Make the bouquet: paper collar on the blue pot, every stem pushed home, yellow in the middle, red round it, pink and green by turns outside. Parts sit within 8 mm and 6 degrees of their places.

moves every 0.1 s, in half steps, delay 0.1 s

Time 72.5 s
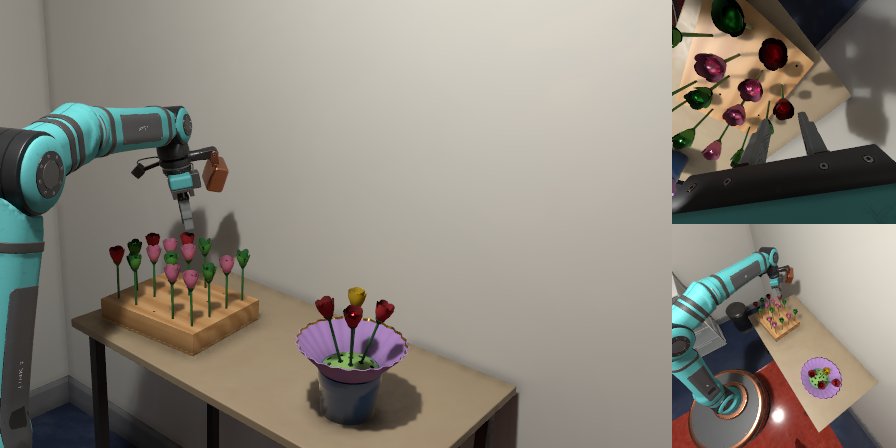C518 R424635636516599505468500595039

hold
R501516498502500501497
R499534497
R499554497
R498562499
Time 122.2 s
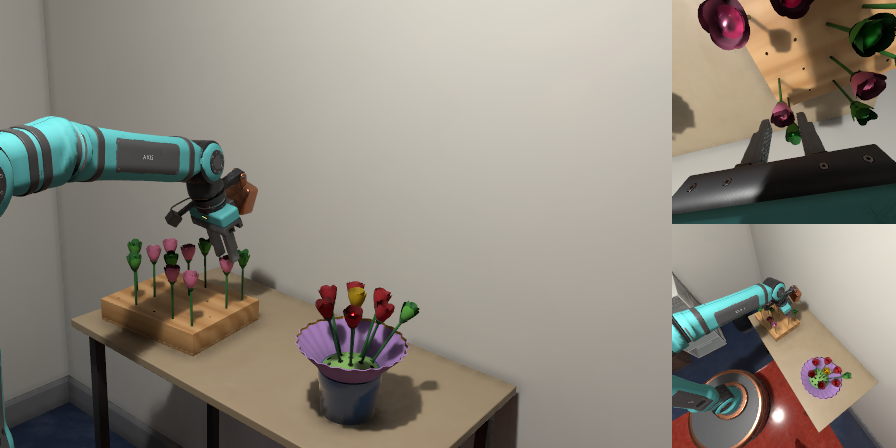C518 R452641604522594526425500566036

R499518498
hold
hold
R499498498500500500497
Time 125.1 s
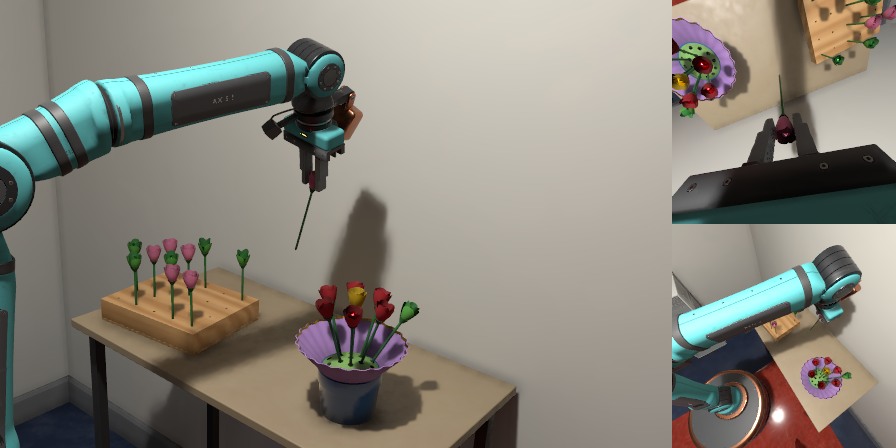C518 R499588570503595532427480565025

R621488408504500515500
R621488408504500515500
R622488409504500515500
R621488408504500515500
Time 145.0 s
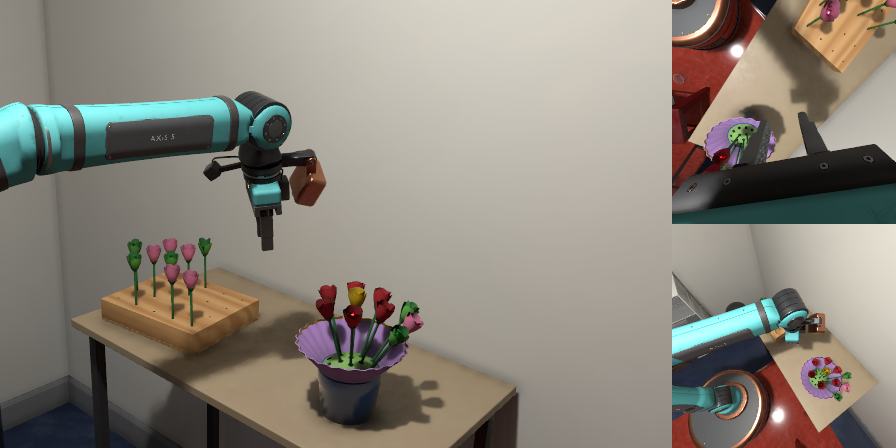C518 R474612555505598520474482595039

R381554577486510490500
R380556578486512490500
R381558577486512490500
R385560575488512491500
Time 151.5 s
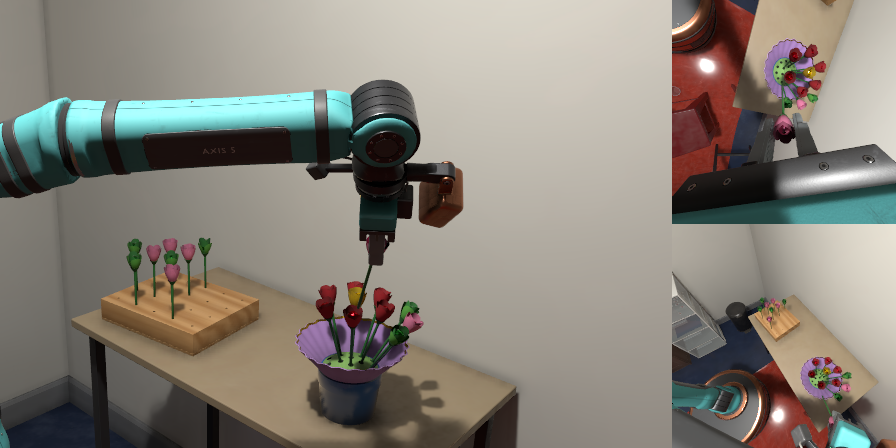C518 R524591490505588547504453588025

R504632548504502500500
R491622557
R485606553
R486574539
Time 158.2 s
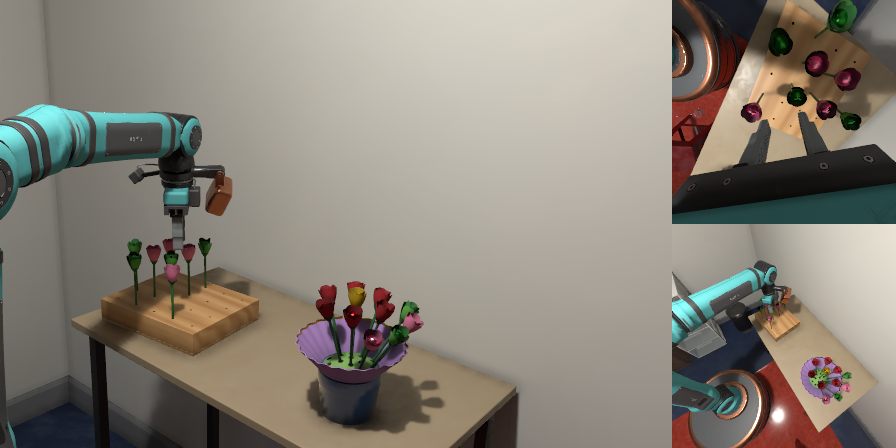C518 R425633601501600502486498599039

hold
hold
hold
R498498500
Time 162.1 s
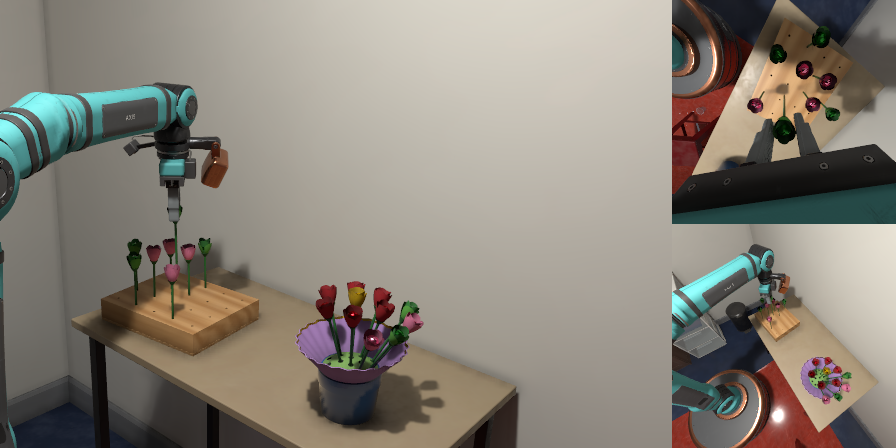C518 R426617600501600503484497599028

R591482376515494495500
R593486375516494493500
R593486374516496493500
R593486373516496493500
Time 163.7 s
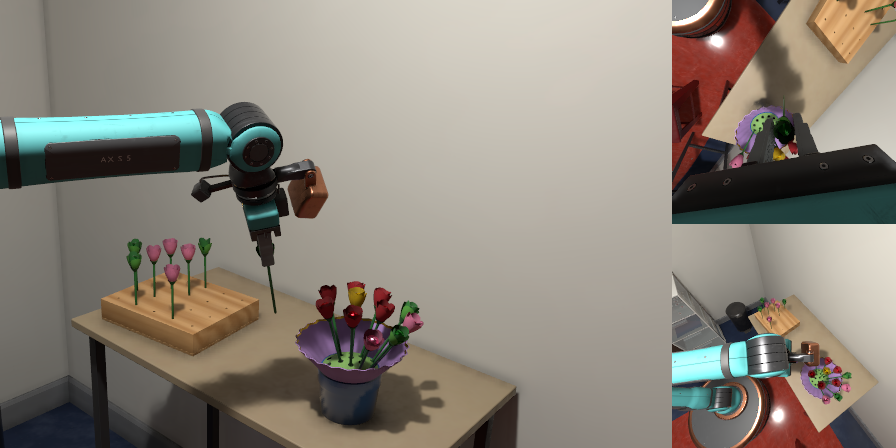C518 R481608525510593536471468590026

R594488375514496493500
R594496377514494493500
R596522399514496493500
R591552427513496495500
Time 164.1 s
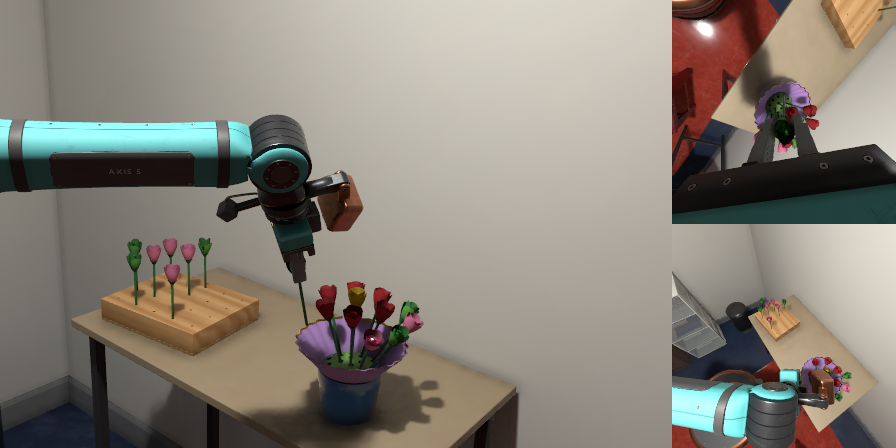C518 R495606506512589544467462587025

R573578468509498496500
R551586502
R525570516
R511544518501500498500
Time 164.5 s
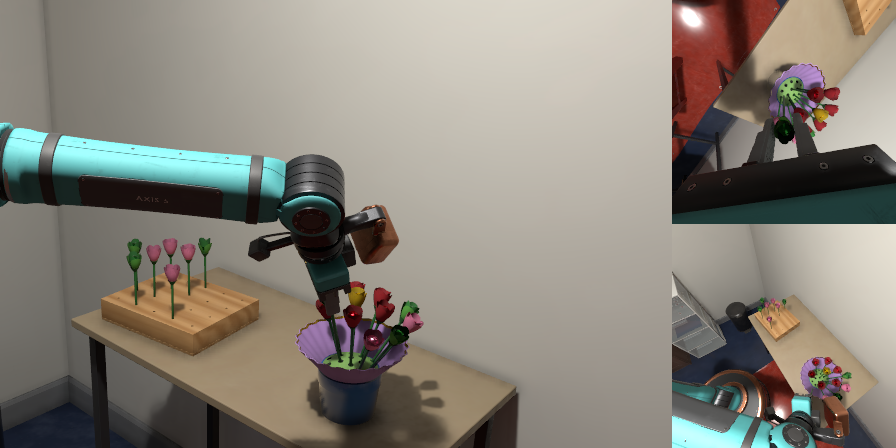C518 R508615498514586549465458583025

hold
hold
hold
hold
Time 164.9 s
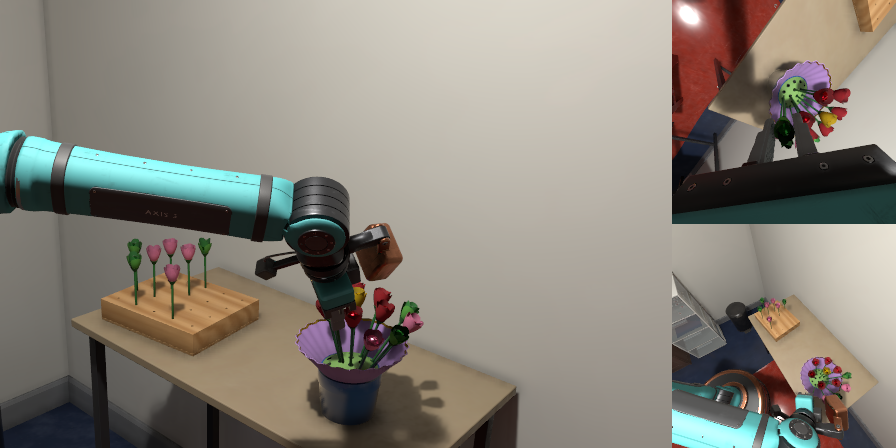C518 R509621501514586550465458583025

hold
hold
R497498498
R496498500
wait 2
R499510506
R500522512
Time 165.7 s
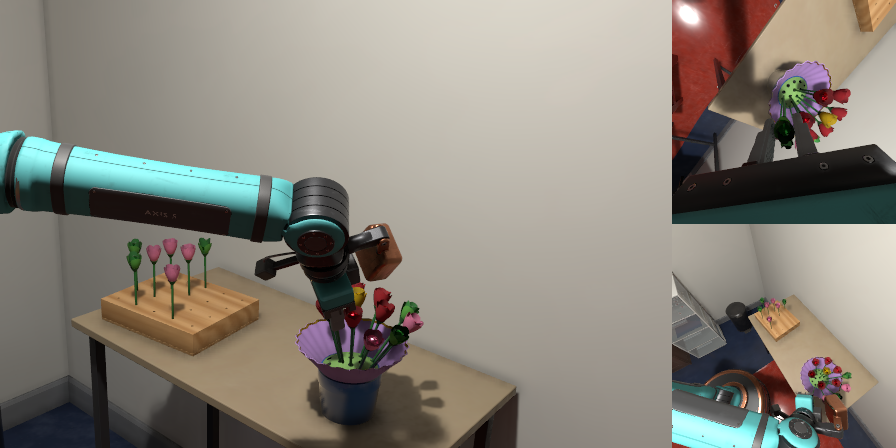C518 R509621501514586550465458583025

R503534520
R503540523
R503542523
R502542524
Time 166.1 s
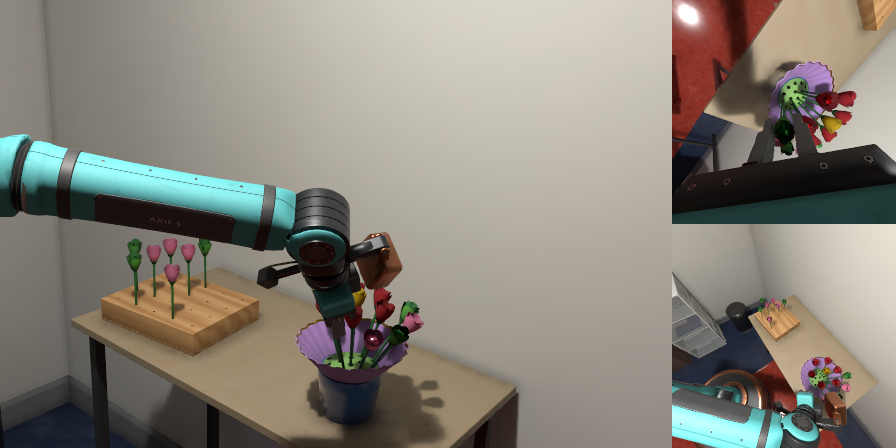C518 R510626504514586550465458583025

R504544525
R504544525
R504538521
R503526515
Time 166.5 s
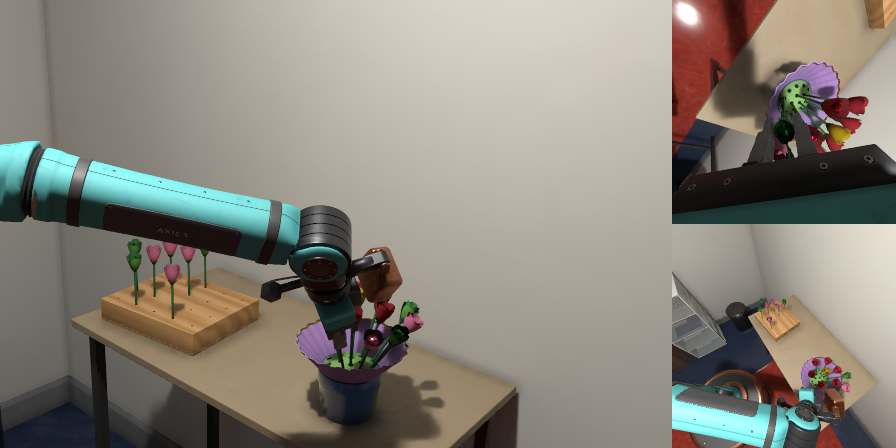C518 R511634508514586550465458583025

hold
hold
hold
hold
R498498499500500500514
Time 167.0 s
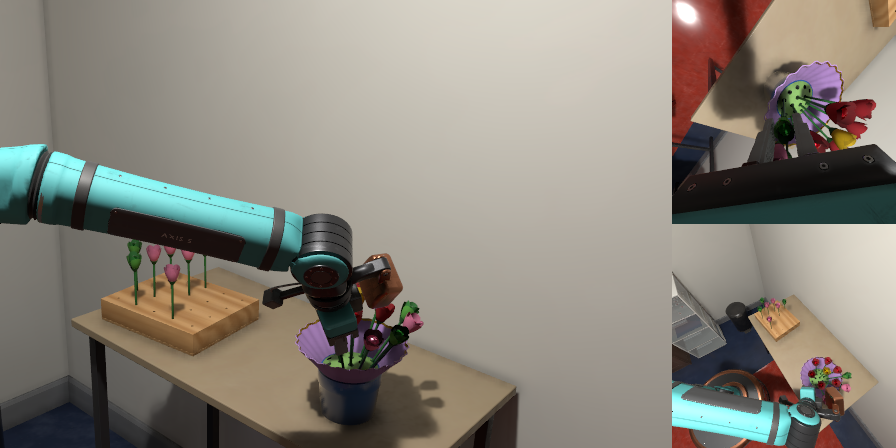C518 R511636509514586550465458583025

hold
hold
hold
R495486493
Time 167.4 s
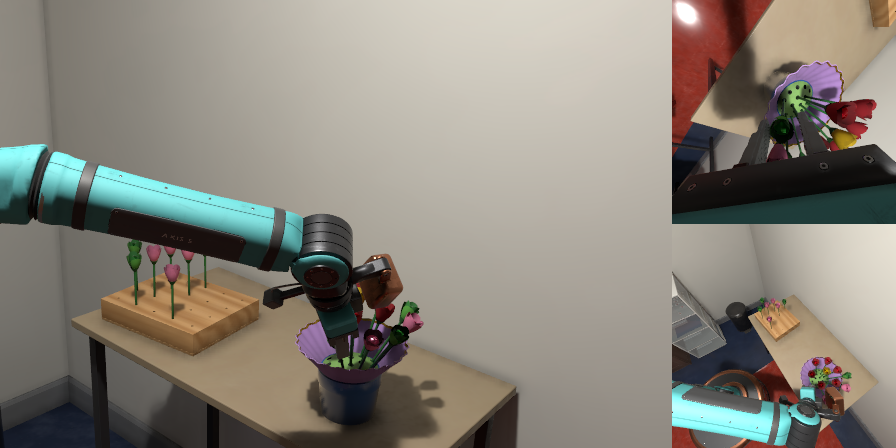C518 R512636509514586550465458583039

R492466482
R478444483498500499500
R456430496495500502500
R430432527489500503500
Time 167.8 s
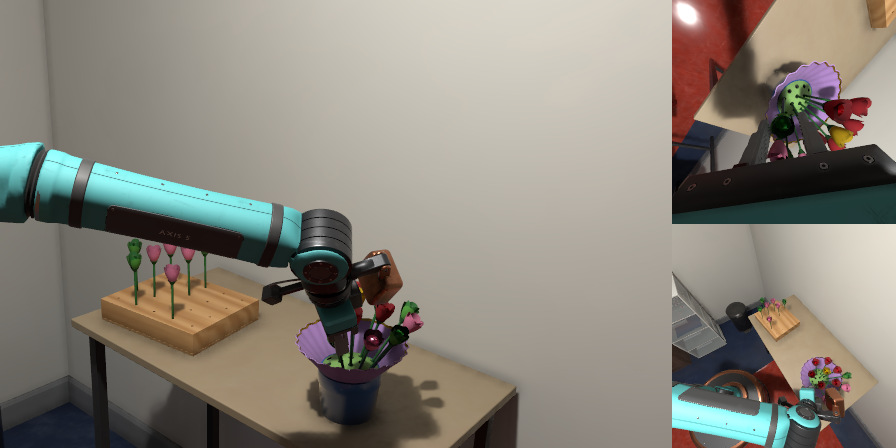C518 R511633508514586549465458583039

R411446560486500504500
R399462584484500505500
R394472597482500504500
R391476601481500506500
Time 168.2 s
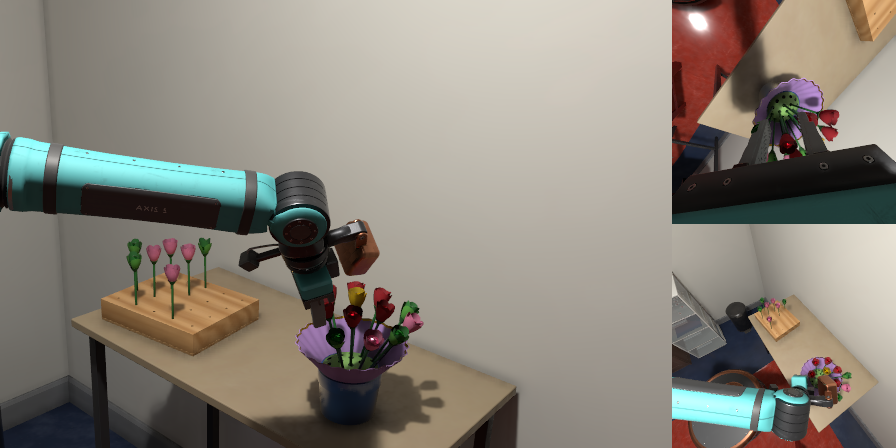C518 R500624514513589544465462586039

R390480604481500506500
R391484605481500506500
R391488606482500505500
R390494606482498505500
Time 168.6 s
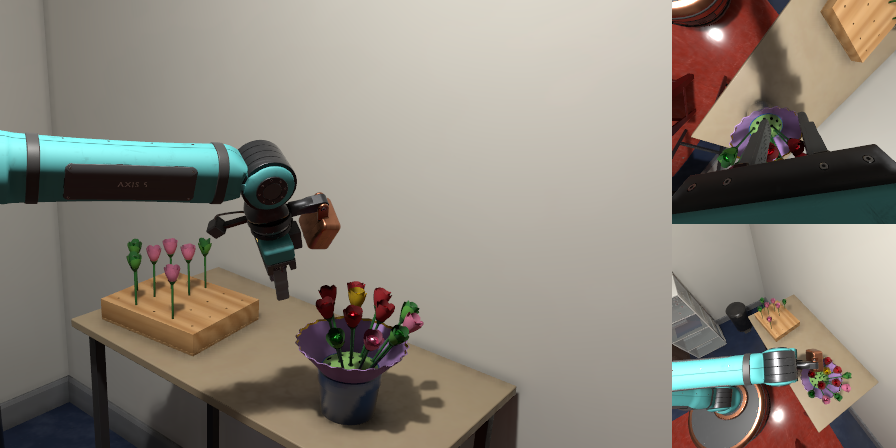C518 R483622530510593534467471590039

R390500607482498505500
R389508607482500507500
R389514607482500507500
R389520605482500506500
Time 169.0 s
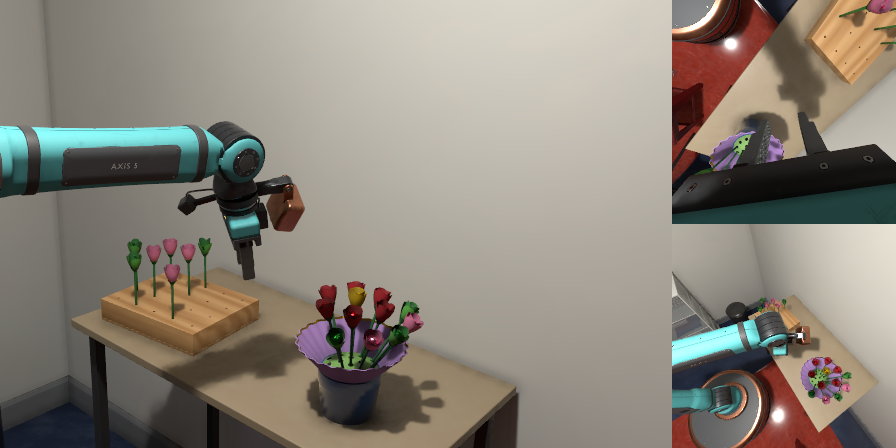C518 R467621546508597525467479592039

R391526605483500506500
R393530604483500506500
R393534605483500506500
R393538603482500508500
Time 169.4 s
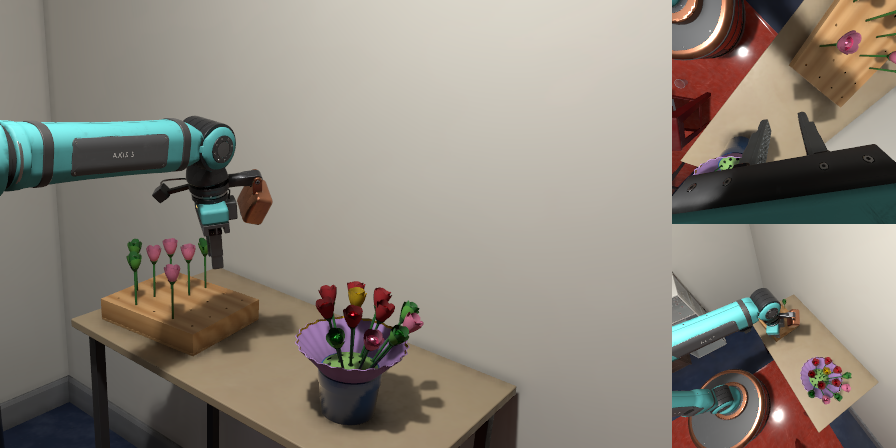C518 R451625562505599515468487594039

R392540603483500506500
R399540597485500507500
R407534588485498505500
R427526570489500507500
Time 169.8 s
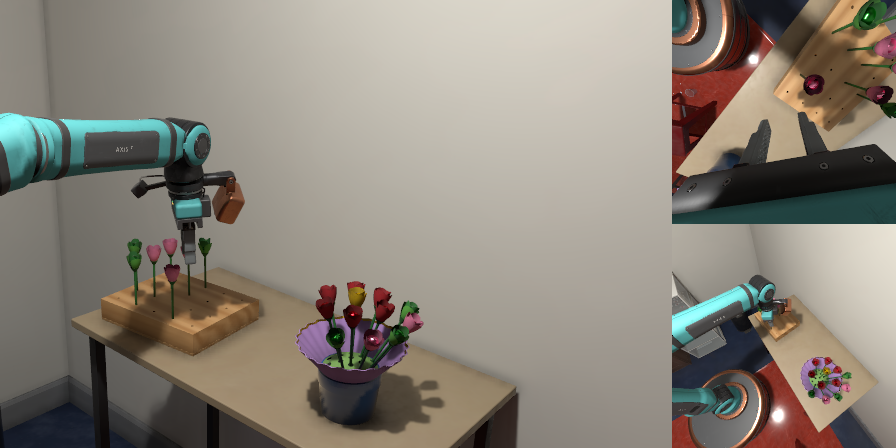C518 R435631577503600505468496595039

R450518546492500506500
R472510526
hold
hold
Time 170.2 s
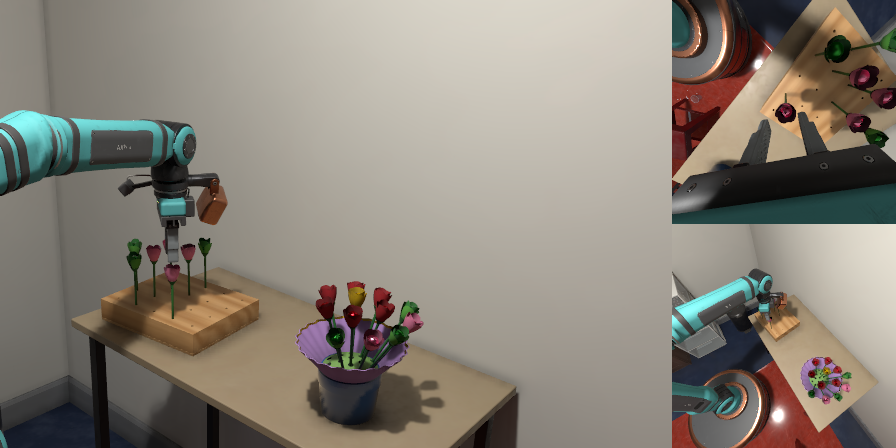C518 R426634587500600500468500595039

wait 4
R501498498
hold
hold
R501516498500500500497
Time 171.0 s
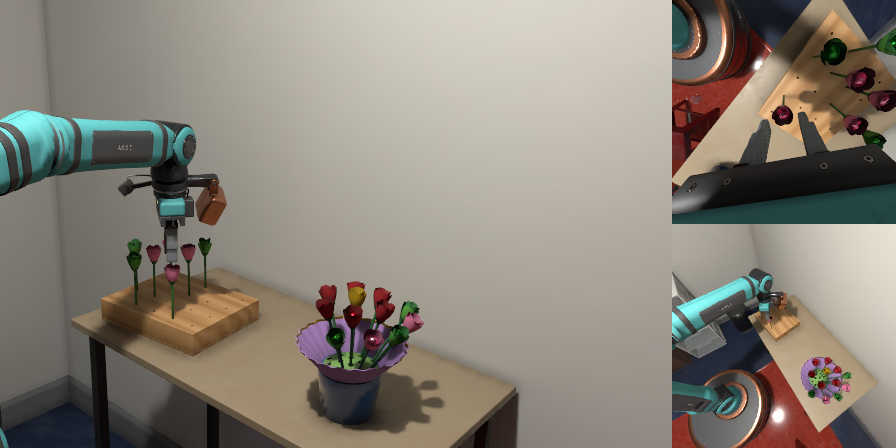C518 R425635587499600500468500595039

R501534498
R501556496
R501564496
R499554496
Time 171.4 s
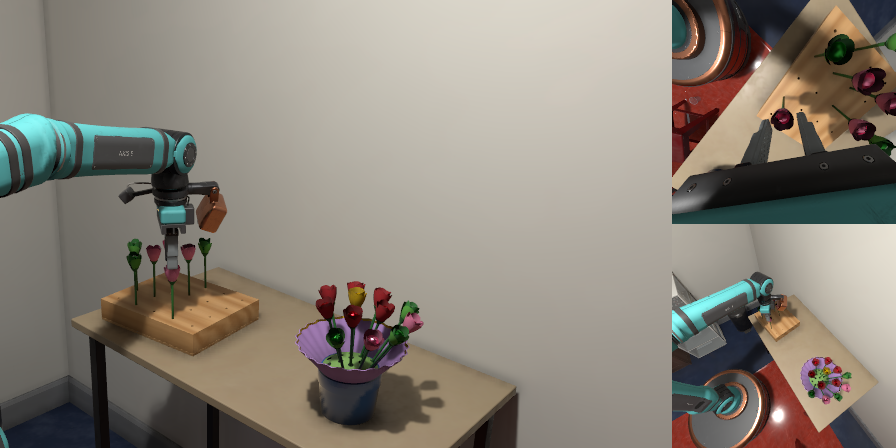C518 R425640587499600500468500595036

R499538497501498498497
hold
R500508500500500500497
R500502500500500500500
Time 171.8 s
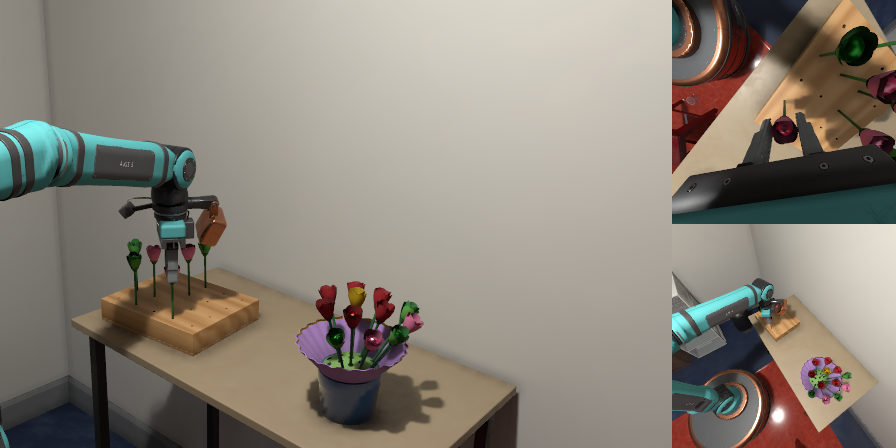C518 R425646587500600500467500595032

R500496500500500500497
R499474497
R499446497
R499404497500500500497
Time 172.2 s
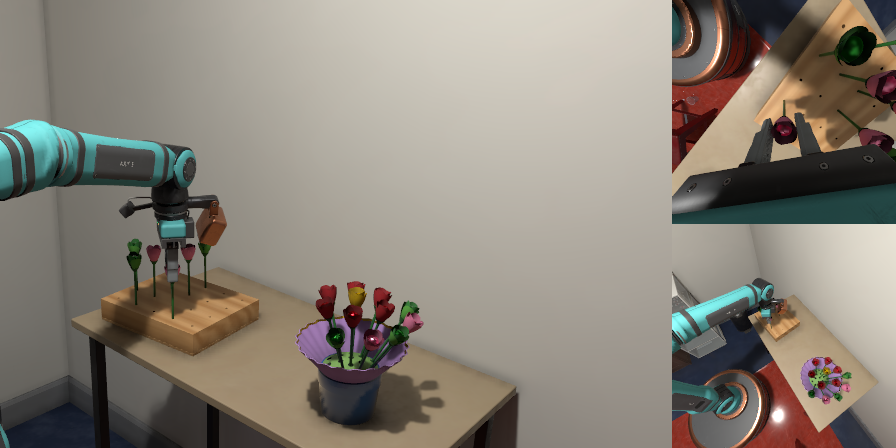C518 R425645587500600500467500595030

R501374496
R506358489
R517358474503500497497
R538386445506500494500
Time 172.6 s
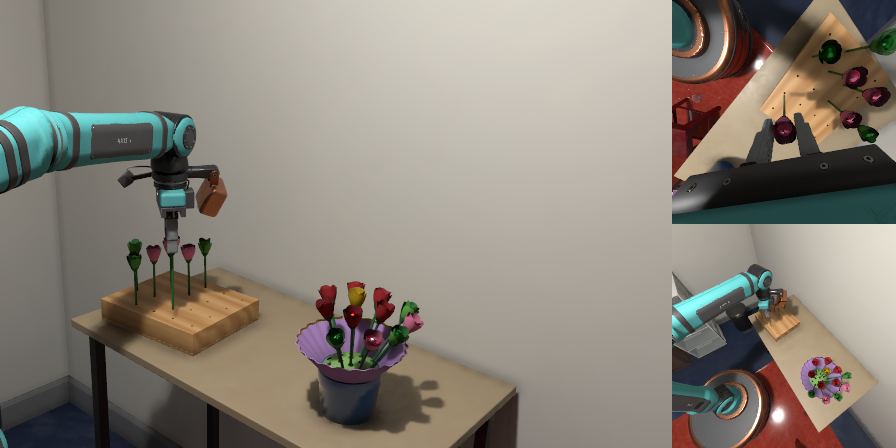C518 R426627587500600500467500595028

R562420413512500489500
R579452390513500486497
R588468378516500484500
R590478375515500482500
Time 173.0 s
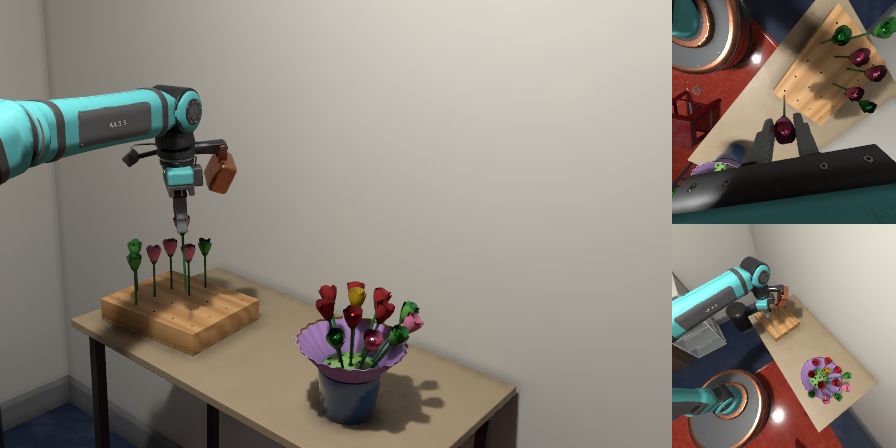C518 R435615575505600506467496594027

R592480374515500482500
R591482374515500482497
R591482373516500482500
R590482373516500483500
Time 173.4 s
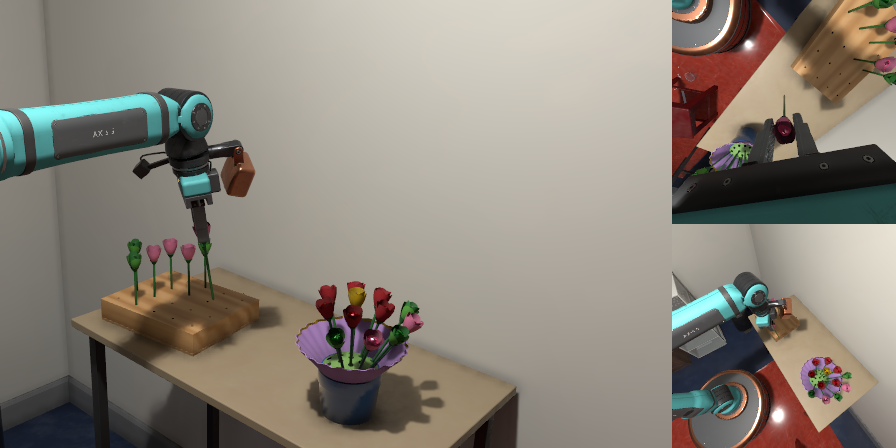C518 R449612556513598514467491594026

R590482373514500482500
R591480374515500480500
R592480372515502481500
R592480373515502481500
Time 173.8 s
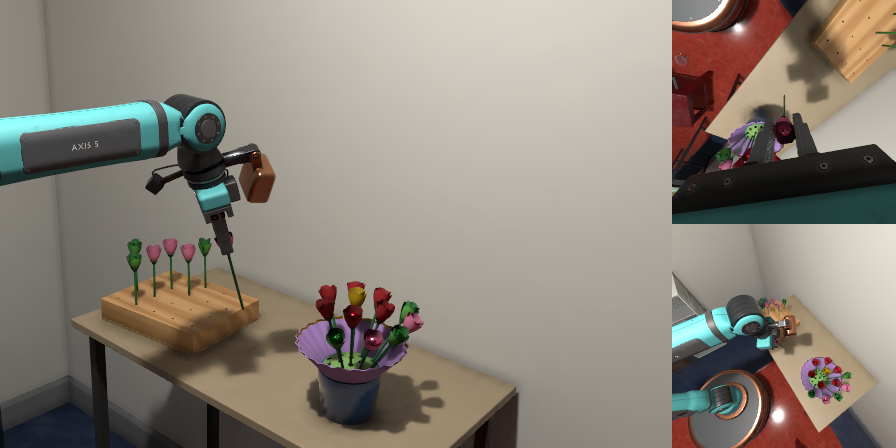C518 R462609537521595522466486593025

R592480371515502483497
R594484375515500483500
R597494378515500483500
R600520399514500482500
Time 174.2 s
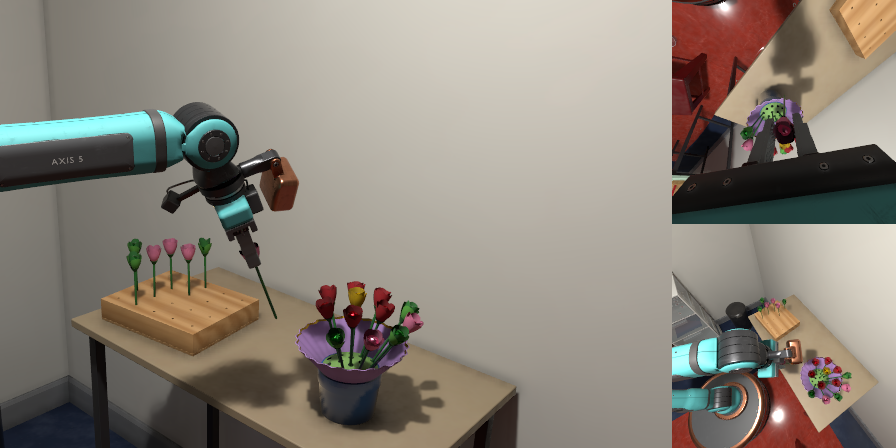C518 R476607519529591530465481592025

R602552425511502483500
R588576462
R569584491504502493500
R545568506
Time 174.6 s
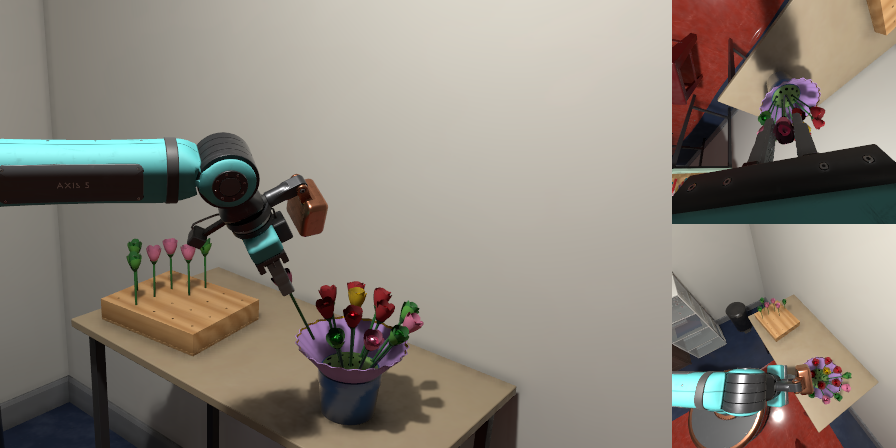C518 R491614508536586535463478590024

R524546510
R511522504
hold
hold
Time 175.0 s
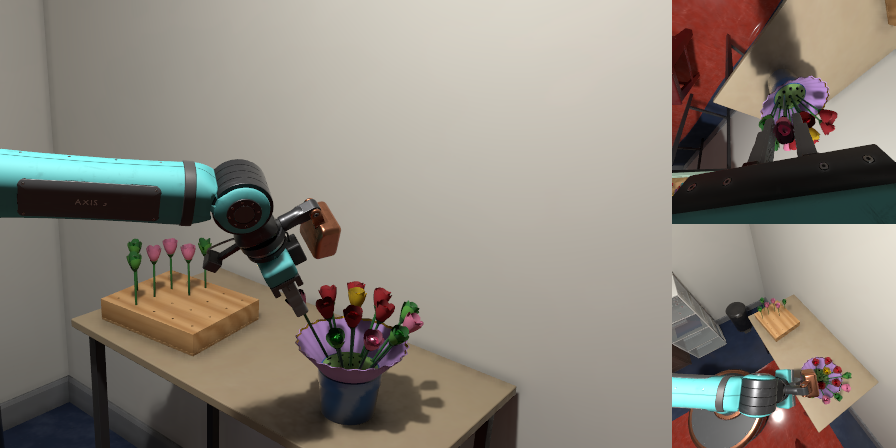C518 R495621509537586536463478590024

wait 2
R502512504
R509524508
R514536513501500498500
R517540515
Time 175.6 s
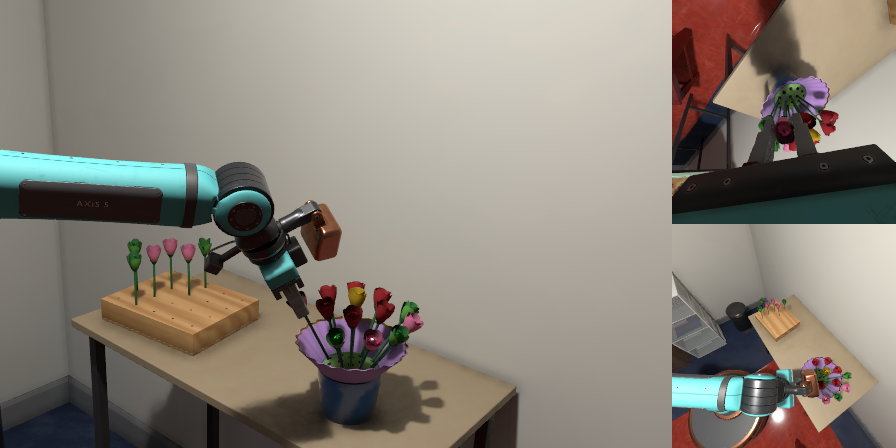C518 R496623510537586536463478590024

R517542515
R517542515
R518544517
R518546517
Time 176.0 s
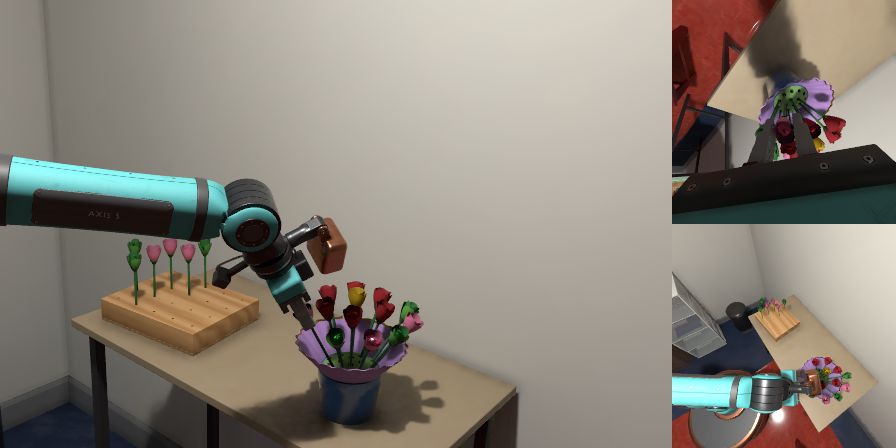C518 R498629512537586536463478590024

R514540515
R510528511
hold
R502504501
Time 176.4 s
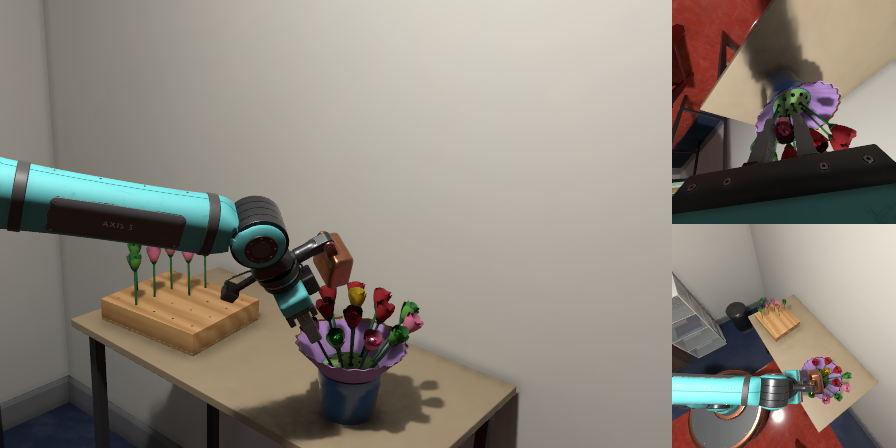C518 R501636515537586536463478590024

hold
hold
R500500500500500500515
hold
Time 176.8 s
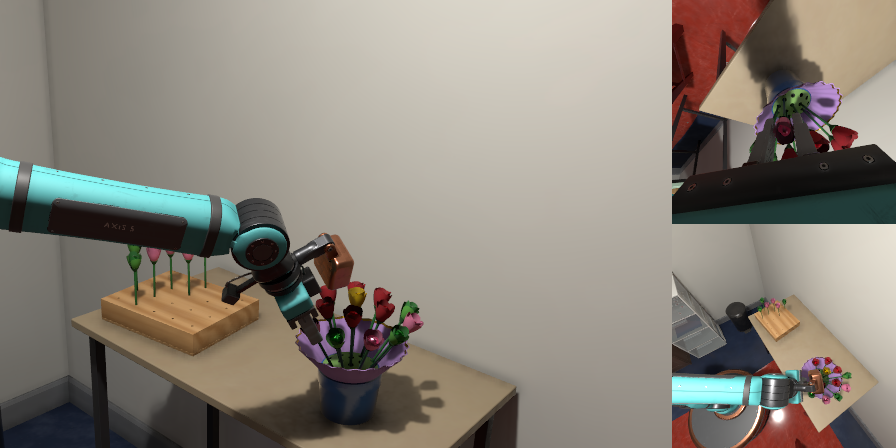C518 R501636515538585536463478590026

hold
hold
R492486493
R486466485
R470448492
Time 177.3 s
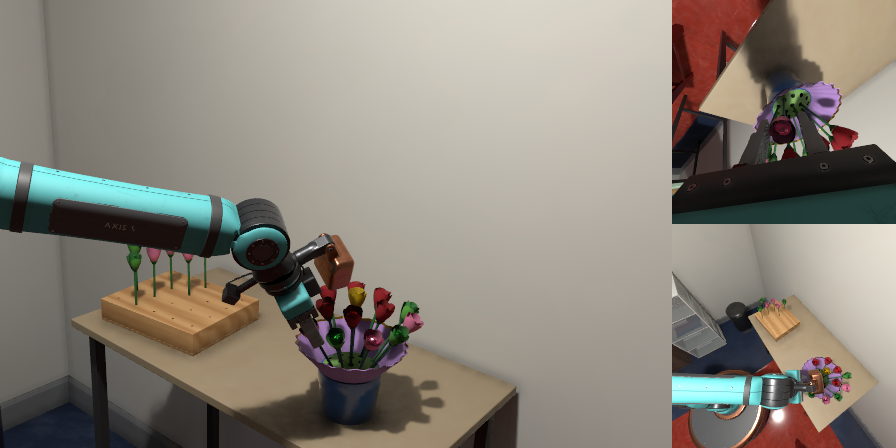C518 R501636515537585536463478590039

R451438515496498502500
R437448551494496503500
R429470588490496506500
R427490612490496506500
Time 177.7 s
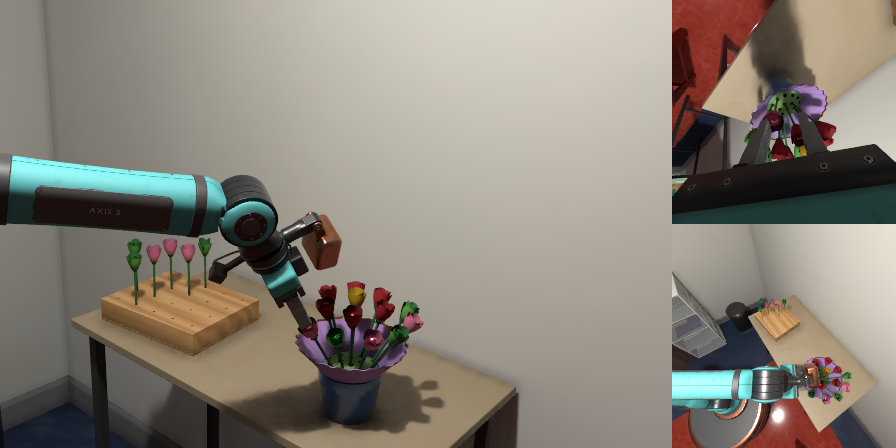C518 R494628518536586535463480590039

R427502627489496507500
R428506631491494507500
R427508633491494508500
R426508635491494508500
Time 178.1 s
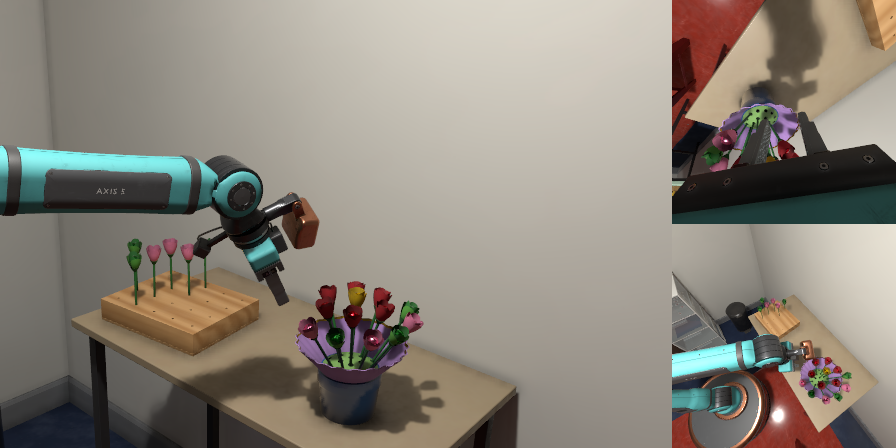C518 R484628537533590530461484591039

R428508636490494508500
R428510636489494507500
R428510636489494507500
R427510638490494506500
